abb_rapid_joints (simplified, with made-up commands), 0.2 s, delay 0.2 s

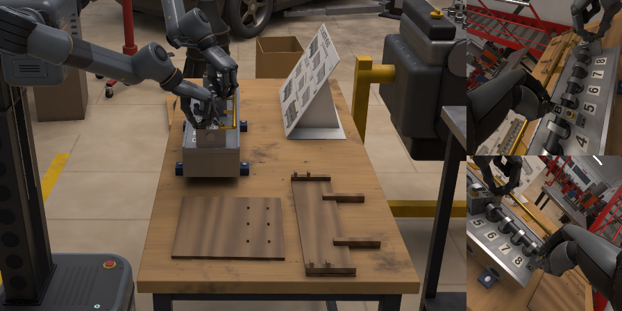R joints 96 104 -117 137 44 -35 66, 519 -269 182, 7 1 -100, 98 19 7, 4, tips 16 37 123, 24 58 124, 6 57 124, -14 43 56. L joints 101 48 -106 111 55 -35 69, 576 -61 186, 6 -4 -100, -77 63 -7, 4, tips 17 -37 123, 24 -57 124, 6 -59 124, -14 -43 56. Torso joints 672. Base. Camera 617 -1826 865, 0 89 -45, 100 1 0
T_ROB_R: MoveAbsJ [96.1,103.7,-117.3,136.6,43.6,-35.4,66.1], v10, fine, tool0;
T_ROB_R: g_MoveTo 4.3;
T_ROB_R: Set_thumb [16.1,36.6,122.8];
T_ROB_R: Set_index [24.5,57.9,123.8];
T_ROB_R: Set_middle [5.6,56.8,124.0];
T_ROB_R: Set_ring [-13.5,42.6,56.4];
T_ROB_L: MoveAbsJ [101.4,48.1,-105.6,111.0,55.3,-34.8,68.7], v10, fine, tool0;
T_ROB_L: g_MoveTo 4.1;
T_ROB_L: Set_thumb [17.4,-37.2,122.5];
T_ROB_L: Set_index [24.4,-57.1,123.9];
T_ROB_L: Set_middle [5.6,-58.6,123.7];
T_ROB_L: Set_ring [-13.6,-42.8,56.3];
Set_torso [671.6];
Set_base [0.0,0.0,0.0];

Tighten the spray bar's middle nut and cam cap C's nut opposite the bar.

T_ROB_R: MoveAbsJ [101.2,97.3,-122.0,138.5,36.1,-53.8,95.5], v150, fine, tool0;
T_ROB_R: g_MoveTo 0.0;
T_ROB_R: Set_thumb [20.1,51.6,117.8];
T_ROB_R: Set_index [24.5,51.9,121.8];
T_ROB_R: Set_middle [5.6,49.8,121.0];
T_ROB_R: Set_ring [-13.4,42.4,56.6];
T_ROB_L: MoveAbsJ [106.4,47.5,-108.3,105.5,92.5,-20.7,19.7], v150, fine, tool0;
T_ROB_L: g_MoveTo 0.0;
T_ROB_L: Set_thumb [18.4,-55.9,114.6];
T_ROB_L: Set_index [23.4,-48.9,120.6];
T_ROB_L: Set_middle [5.6,-48.4,118.6];
T_ROB_L: Set_ring [-13.4,-42.5,56.6];
